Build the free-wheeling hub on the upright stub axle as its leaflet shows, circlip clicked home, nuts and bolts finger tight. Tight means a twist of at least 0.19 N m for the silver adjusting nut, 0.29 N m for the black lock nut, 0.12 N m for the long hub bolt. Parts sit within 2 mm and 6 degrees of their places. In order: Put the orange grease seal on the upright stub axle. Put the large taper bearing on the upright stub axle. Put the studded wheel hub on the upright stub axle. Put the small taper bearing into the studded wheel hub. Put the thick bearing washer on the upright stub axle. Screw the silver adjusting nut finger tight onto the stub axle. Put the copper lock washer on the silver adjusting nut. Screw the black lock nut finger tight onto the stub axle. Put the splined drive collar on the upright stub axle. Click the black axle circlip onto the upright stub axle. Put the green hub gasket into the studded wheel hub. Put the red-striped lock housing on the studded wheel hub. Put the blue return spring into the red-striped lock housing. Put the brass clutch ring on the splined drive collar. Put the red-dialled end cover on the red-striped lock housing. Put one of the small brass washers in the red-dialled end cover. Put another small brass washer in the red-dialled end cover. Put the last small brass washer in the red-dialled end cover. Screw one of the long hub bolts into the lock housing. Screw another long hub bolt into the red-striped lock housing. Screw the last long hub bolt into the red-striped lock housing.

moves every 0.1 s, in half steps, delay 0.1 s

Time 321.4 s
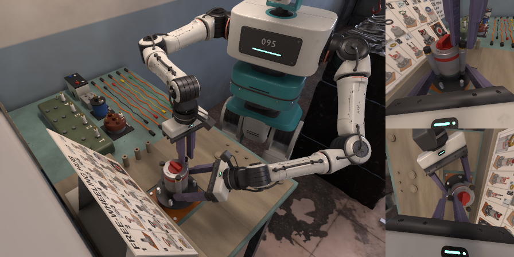C542 R496655385500600500422500438022e468596454 L491677376417550524528500596095e619639380

R498500501499492498500
R500500500500454500500e499496503
R500500500500412500500
R499502498500392500500
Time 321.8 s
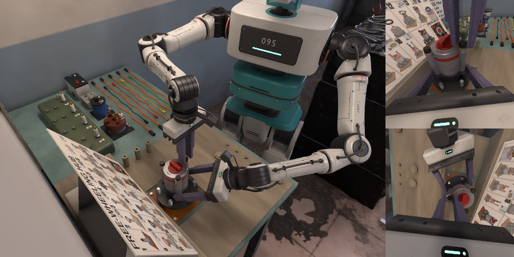C542 R496655385500600500447500415022e467595454 L491677376417550524528500596095e619638380

R497502499500390500500e498492501
R499500498500390500500
R500498500500390500500
R500500500500390500500
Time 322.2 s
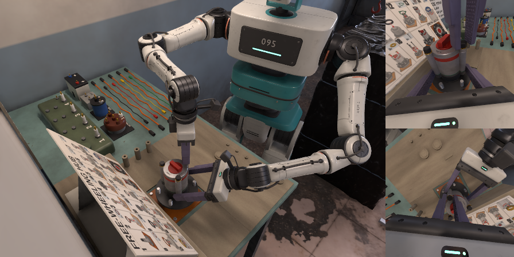C542 R496655385500600500527500404022e467595454 L491677376417550524528500596095e619639380

R500502500500390500500e500496500
R500500500500388500500
R498500501500388500500
R498502501501390502500
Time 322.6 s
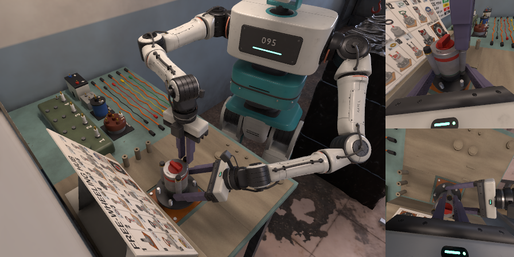C542 R496655385500600500590499456022e467594454 L491677376417550524528500596095e619638380

R499502498501390502500e501490497
R501500497500390500500
R500498500500390500500
R498500501500390500500
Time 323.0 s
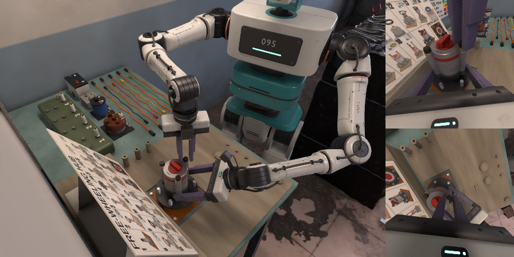C542 R496655385500600500593500536022e467593454 L491677376417550524528500596095e619639380

R498502501500390500500
R499500498500390500500e500494500
R500500500500390500500
R500500500500388500500
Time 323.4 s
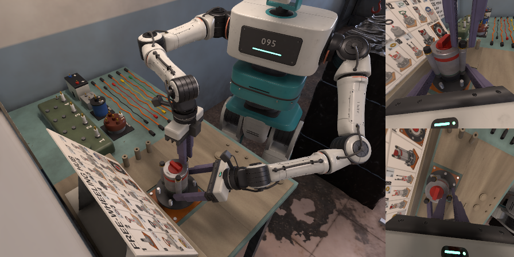C542 R496655385500600500536500593022e467593454 L491677376417550524528500596095e619638380

R500502500500388500500
R499500498500390500500e500492500
R499500498498390501500
R500500500498390501500
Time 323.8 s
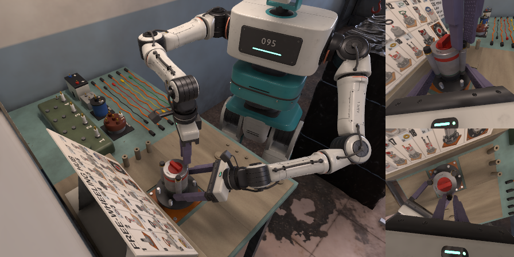C542 R496655385500600500455500589022e467592454 L491677376417550524528500596095e619638380

R500500500500394500500
R500500500500410500500
R500502500500432500500
R498502501500464500500
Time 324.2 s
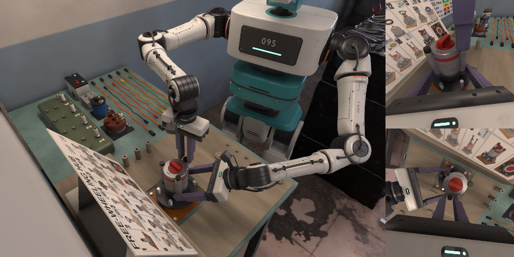C542 R496655385500600500409500541022e467593454 L491677376417550524528500596095e619638380

R499500498500488500500
R499500498
R500500500500500500485
hold
hold
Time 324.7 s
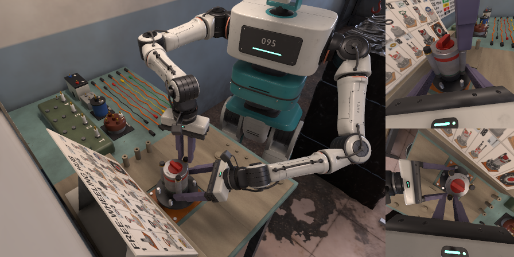C542 R496655385500600500407500536022e467593454 L491677376417550524528500596095e619638380

hold
hold
hold
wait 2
R499502498500544500500e500496500
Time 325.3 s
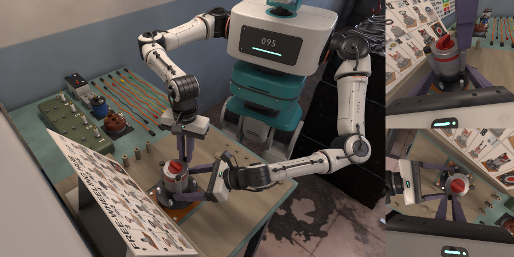C542 R496655385500600500407500536014e467593454 L491677376417550524528500596095e619638380

R499502498500588500500
R499502498500604500500
R497502499500604500500e500500500
R497502499500604500500
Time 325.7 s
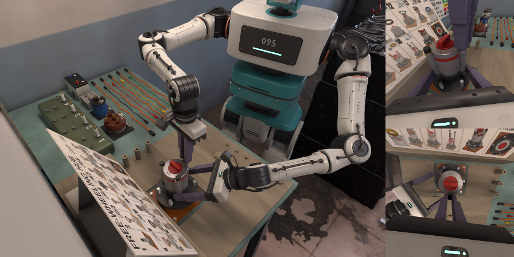C542 R496655385500600500454500589014e467593454 L491677376417550524528500596095e619638380

R498502501500604500500
R498502501500606500500e500498500 Le499500498
R498502501500606500500
R498502501500604500500
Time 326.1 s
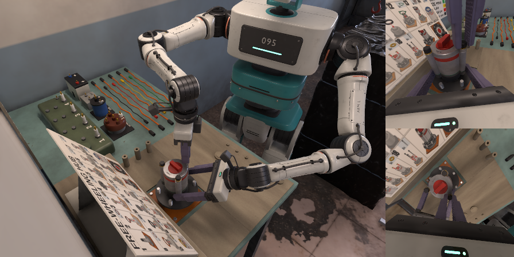C542 R496655385500600500531500595014e467593454 L491677376417550524528500596095e619638380

R498502501500604500500
R498502501502604499500e500496500
R499502503502604499500
R499502503502604499500
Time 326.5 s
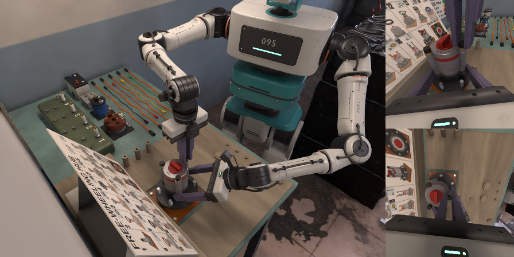C542 R496655384500600500589500546014e467593454 L491677376417550524528500596095e619638380

R499500503500604500500
R499500503500604500500
R499502503502606499500
R501502502502606499500e502498499
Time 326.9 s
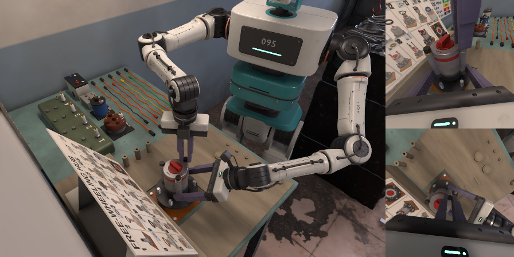C542 R496655384500600499595500469014e467595454 L491677376417550524528500596095e619638380

R501502502502598499500
R501502502502570499500
R501500502500542500500
R501500502500528500500
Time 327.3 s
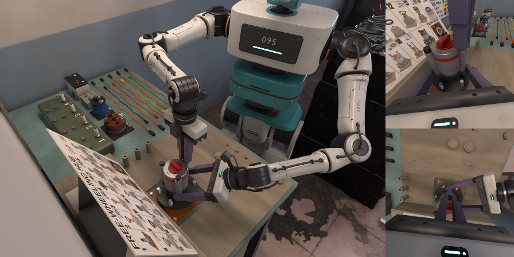C542 R496655384500600500568500426014e468594454 L491677376417550524528500596095e619637380

R501500502499526498500
R501500502501526497500
R501500502502526499500
R501500502500526500500
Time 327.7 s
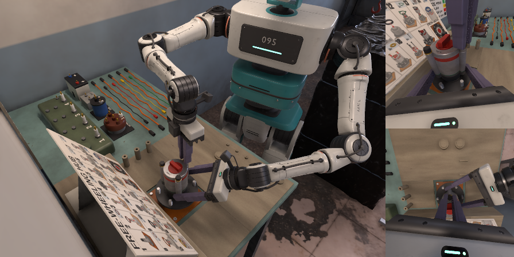C542 R496656385500600500550500413014e467595454 L491677376417550524528500596095e619637380

R501500502500524500500
R501500502502524499500
R501500502502526499500e501496497
R501500502500526500500
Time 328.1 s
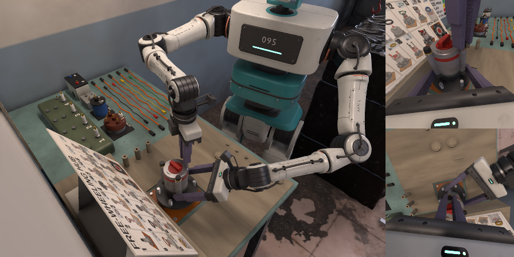C542 R496656385500600500533500406014e467595454 L491677376417550524528500596095e619638380

R501500502500526500500
R501500502502526499500
R501500502502526499500
R500502500500526500500
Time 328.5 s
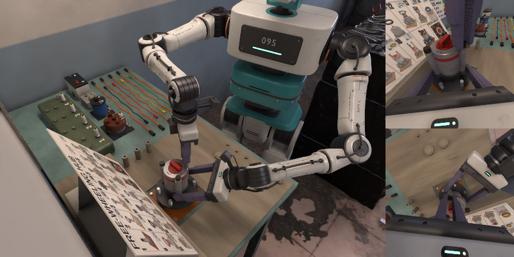C542 R496656385500600500515500401015e468595454 L491677376417550524528500596095e619638380

R500502500500524500500
R500502500500516500500
hold
hold
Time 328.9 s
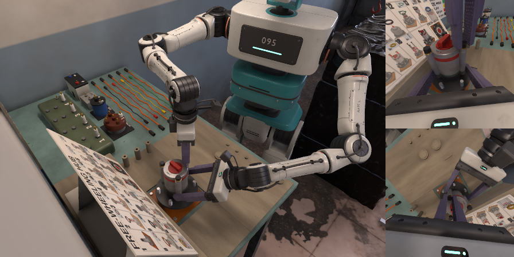C542 R496656385500600500504500400015e467595454 L491677376417550524528500596095e619638380

L500500500500500500500
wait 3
R498500501502500499515 L500500500500500500517
R498500501502500499504
hold
hold
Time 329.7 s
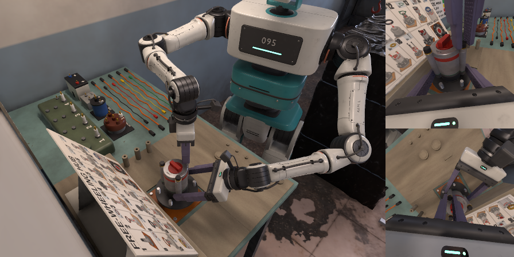C542 R496656385500600500504500400015e468595454 L491677376417550524528500596095e619638380

R500500500
hold
hold
R500486500 L511494496
